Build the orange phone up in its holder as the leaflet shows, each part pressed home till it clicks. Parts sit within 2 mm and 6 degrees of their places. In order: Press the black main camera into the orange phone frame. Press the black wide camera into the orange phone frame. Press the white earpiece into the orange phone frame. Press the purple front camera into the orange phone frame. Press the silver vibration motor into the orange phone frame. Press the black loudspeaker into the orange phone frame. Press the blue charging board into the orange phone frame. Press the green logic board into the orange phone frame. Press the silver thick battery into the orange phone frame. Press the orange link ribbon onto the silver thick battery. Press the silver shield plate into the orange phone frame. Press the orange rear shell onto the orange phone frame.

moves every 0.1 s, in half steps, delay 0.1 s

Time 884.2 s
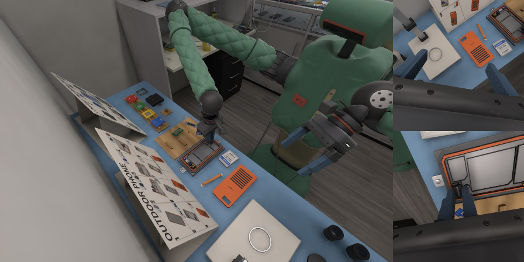C549 R510657376501600500427500431014e479561491 L565604316436574481505529596110e679593236

R503500500
hold
R502500501
hold
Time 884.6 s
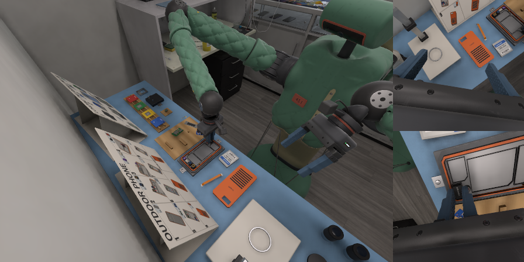C549 R510658376501600500427500431014e479561491 L565604316436574481505529596110e679593236

R499500502
hold
hold
hold
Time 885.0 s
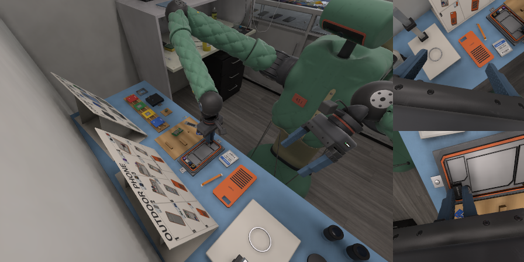C549 R510658376501600500427500431014e479562491 L565604316436574481505529596110e679593236

R502498501499500502506
hold
hold
hold
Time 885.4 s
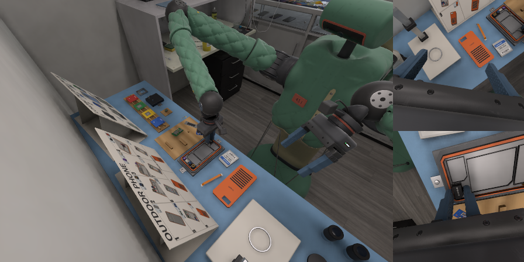C549 R510658376500600499427500431020e479562491 L565604316436574481505529596110e679593236

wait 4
R503494500
R503490500
R503488500
R502490501
hold
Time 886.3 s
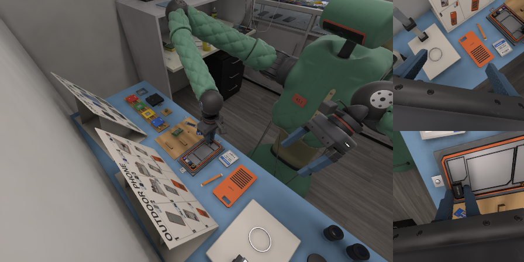C549 R510657376500600499427500431020e479561491 L565604316436574481505529596110e679593236

R500496500500500500497
hold
hold
R502498501500500500497
